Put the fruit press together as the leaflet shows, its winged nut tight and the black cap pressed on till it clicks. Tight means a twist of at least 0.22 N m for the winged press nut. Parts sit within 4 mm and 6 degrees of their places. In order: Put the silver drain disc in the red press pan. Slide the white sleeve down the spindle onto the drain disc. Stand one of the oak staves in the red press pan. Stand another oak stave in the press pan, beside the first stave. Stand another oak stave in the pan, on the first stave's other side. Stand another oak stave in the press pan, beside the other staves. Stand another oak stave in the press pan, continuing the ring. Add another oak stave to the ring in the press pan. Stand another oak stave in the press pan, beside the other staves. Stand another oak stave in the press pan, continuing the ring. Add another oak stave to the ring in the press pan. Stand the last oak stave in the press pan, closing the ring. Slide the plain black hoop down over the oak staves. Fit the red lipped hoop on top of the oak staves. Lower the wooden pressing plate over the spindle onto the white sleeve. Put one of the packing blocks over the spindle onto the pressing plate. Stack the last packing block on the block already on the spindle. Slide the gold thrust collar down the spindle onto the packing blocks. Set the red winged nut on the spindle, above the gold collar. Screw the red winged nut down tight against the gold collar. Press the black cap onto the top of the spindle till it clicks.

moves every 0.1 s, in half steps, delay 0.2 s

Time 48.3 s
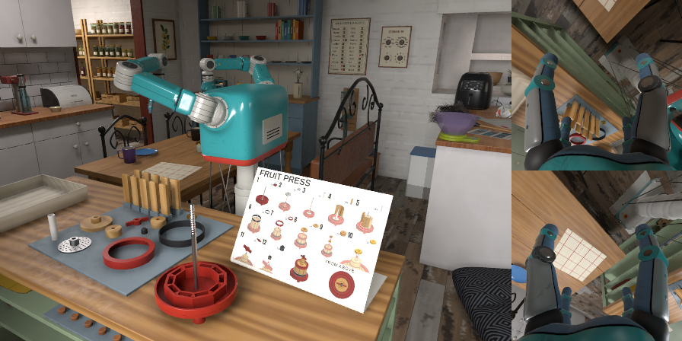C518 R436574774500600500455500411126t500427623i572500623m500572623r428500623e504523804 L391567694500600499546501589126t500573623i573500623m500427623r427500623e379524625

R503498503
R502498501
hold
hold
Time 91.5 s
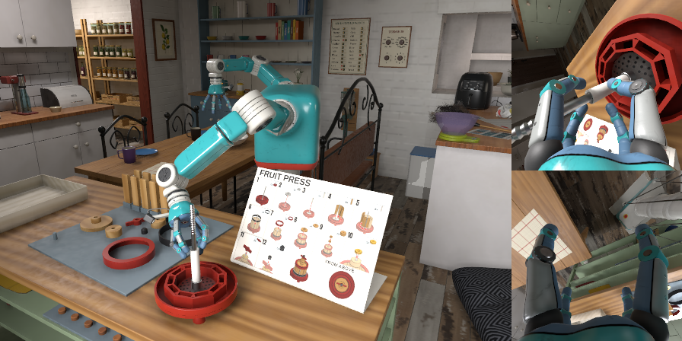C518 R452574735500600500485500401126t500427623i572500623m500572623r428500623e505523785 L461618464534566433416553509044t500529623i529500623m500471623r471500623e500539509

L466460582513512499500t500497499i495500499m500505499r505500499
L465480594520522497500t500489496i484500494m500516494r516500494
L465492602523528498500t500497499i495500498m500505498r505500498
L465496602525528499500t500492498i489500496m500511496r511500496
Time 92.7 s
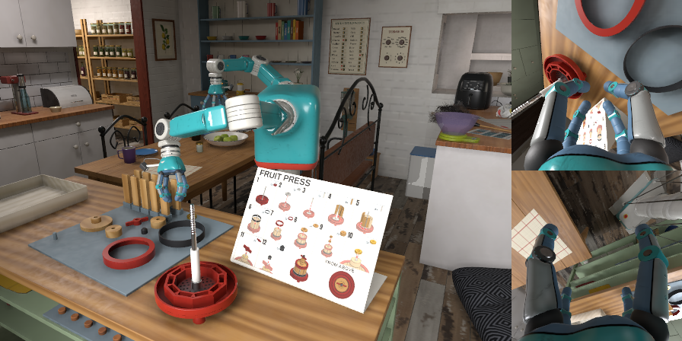C518 R452574736500600500485500401126t500427623i572500623m500572623r428500623e505523785 L438607522509589456435539565031t500523623i522500623m500478623r478500623e493540510

L462496604527528499500
L463498602527526499500
L463496602525528499500
L463496600525528499500
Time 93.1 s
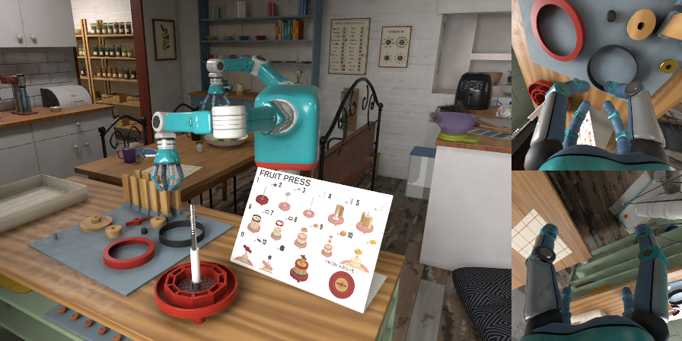C518 R452574736500600500485500401126t500427623i572500623m500572623r428500623e505523785 L428607547503597475452523585031t500523623i522500623m500478623r478500623e483546513

L465496602525528499500
L467502593525524499500
L476518568519518499500
L487532538510510501500
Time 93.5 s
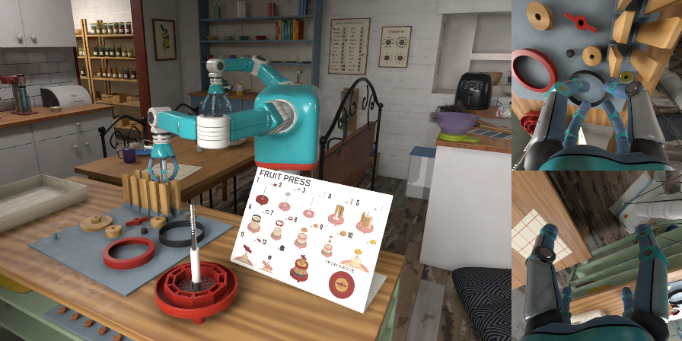C518 R452574736500600500485500401126t500427623i572500623m500572623r428500623e505523785 L420607570500600493472507596031t500523623i522500623m500478623r478500623e471554520

L496526515504504501500
hold
hold
L502498499500500500500
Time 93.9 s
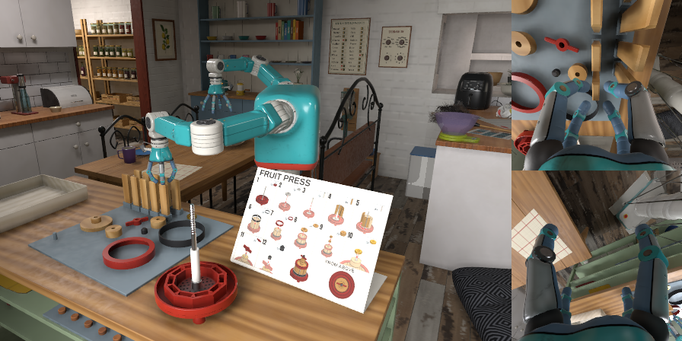C518 R452574735500600500485500401126t500427623i572500623m500572623r428500623e505523785 L417612577500600500478501598031t500523623i522500623m500478623r478500623e466560524

hold
hold
L501512498500502500500
L501524496
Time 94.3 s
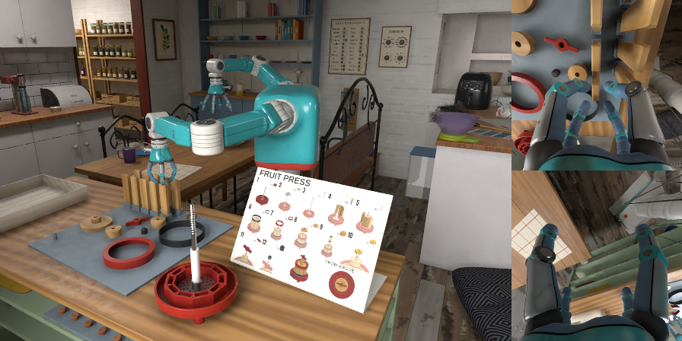C518 R452574736500600500485500401126t500427623i572500623m500572623r428500623e505523785 L417613577500600500478500598031t500523623i522500623m500478623r478500623e466560524

L503528497502502501500
L502520499
L502510499
hold
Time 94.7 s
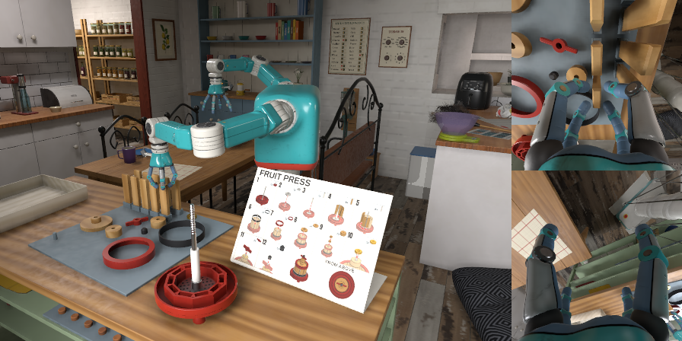C518 R452574735500600500485500401126t500427623i572500623m500572623r428500623e505523785 L417617577500600500479500598031t500523623i522500623m500478623r478500623e466562524

L500498500
Lt500496500i496500500m500504500r504500500
Lt500495500
Lt500495500i495500500m500505500r505500500
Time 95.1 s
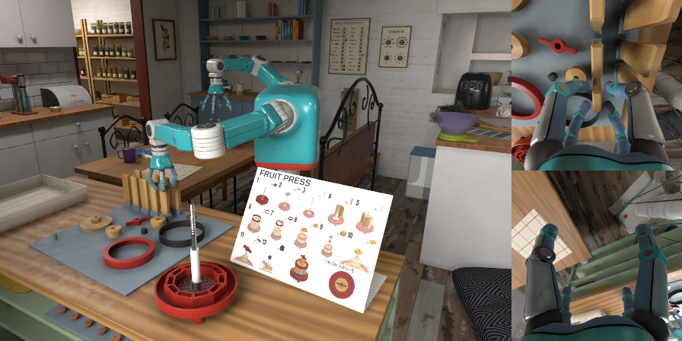C518 R452574736500600500485500401126t500427623i572500623m500572623r428500623e505523785 L417619577500600500479500598031t500523623i522500623m500478623r478500623e466562524

Lt500495500i495500500m500505500r505500500
Lt500495500i495500500m500505500r505500500
Lt500495500i495500500m500505500r505500500
Lt500497498i496500498m500504498r504500498
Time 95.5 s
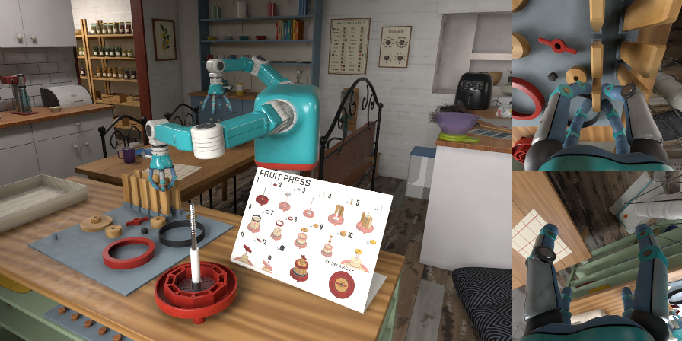C518 R452574736500600500485500401126t500427623i572500623m500572623r428500623e505523785 L417619577500600500479500598021t500517623i518500623m500482623r482500623e466562524

Lt500492495i488500493m500512493r512500493
Lt500486492i480500488m500520488r520500488
Lt500485491i478500487m500522487r521500487
Lt500486492i480500488m500520488r520500488
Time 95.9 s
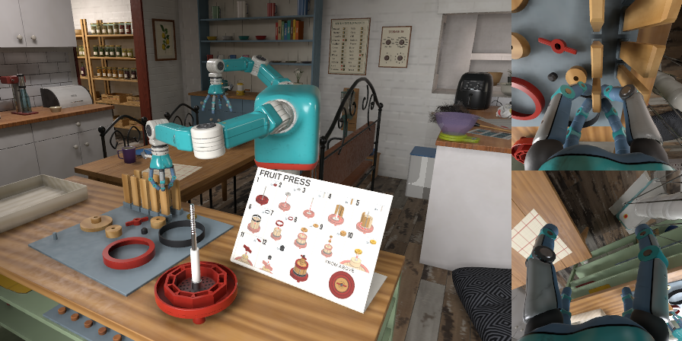C518 R452574736500600500485500401126t500427623i572500623m500572623r428500623e505523785 L417619577500600500480500598016t500515623i515500622m500485622r485500622e466562524

Lm500520488
hold
hold
hold
